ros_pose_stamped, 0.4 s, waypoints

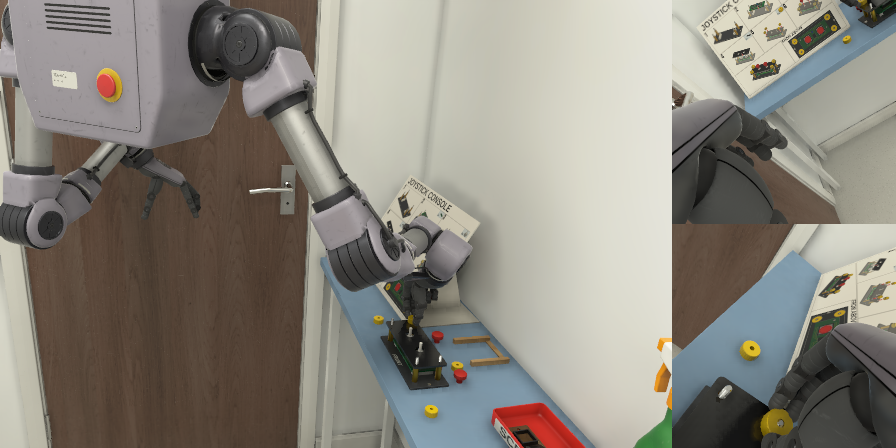R 406 -412 864, -2 0 -100, 80 60 -2, 17, tips 14 31 124, 22 62 126, 5 63 125, -11 40 61, -27 38 56. L 320 190 1019, 0 0 -100, -70 72 0, 96, tips 15 12 123, 26 -105 124, 5 -106 125, -16 -106 122, -40 -102 103. Base. Camera -721 -684 1484, 87 37 -34, 41 -91 6
right_pose: {position: {x: 0.4062, y: -0.4124, z: 0.8644}, orientation: {x: -0.445, y: -0.895, z: 0.005, w: 0.008}}
right_gripper: {position: 0.0166}
right_thumb: {thumb_x: 0.0143, thumb_y: 0.0308, thumb_z: 0.1238}
right_index: {index_x: 0.0218, index_y: 0.0623, index_z: 0.1255}
right_middle: {middle_x: 0.0050, middle_y: 0.0625, middle_z: 0.1251}
right_ring: {ring_x: -0.0114, ring_y: 0.0402, ring_z: 0.0607}
right_little: {little_x: -0.0271, little_y: 0.0377, little_z: 0.0556}
left_pose: {position: {x: 0.3200, y: 0.1896, z: 1.0186}, orientation: {x: 0.376, y: -0.927, z: 0.002, w: 0.001}}
left_gripper: {position: 0.0960}
left_thumb: {thumb_x: 0.0150, thumb_y: 0.0120, thumb_z: 0.1231}
left_index: {index_x: 0.0259, index_y: -0.1054, index_z: 0.1244}
left_middle: {middle_x: 0.0050, middle_y: -0.1062, middle_z: 0.1253}
left_ring: {ring_x: -0.0161, ring_y: -0.1064, ring_z: 0.1217}
left_little: {little_x: -0.0397, little_y: -0.1020, little_z: 0.1032}
base: {forward: 0.0000, left: 0.0000, turn_left: 0.000}

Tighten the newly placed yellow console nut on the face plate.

right_pose: {position: {x: 0.4071, y: -0.4109, z: 0.8644}, orientation: {x: -0.761, y: -0.649, z: 0.001, w: 0.002}}
right_gripper: {position: 0.0017}
right_thumb: {thumb_x: 0.0169, thumb_y: 0.0487, thumb_z: 0.1176}
right_index: {index_x: 0.0208, index_y: 0.0505, index_z: 0.1216}
right_middle: {middle_x: 0.0050, middle_y: 0.0539, middle_z: 0.1214}
right_ring: {ring_x: -0.0115, ring_y: 0.0412, ring_z: 0.0568}
right_little: {little_x: -0.0271, little_y: 0.0382, little_z: 0.0532}
left_pose: {position: {x: 0.3199, y: 0.1895, z: 1.0186}, orientation: {x: 0.376, y: -0.927, z: 0.002, w: 0.001}}
base: {forward: 0.0000, left: -0.0001, turn_left: 0.000}
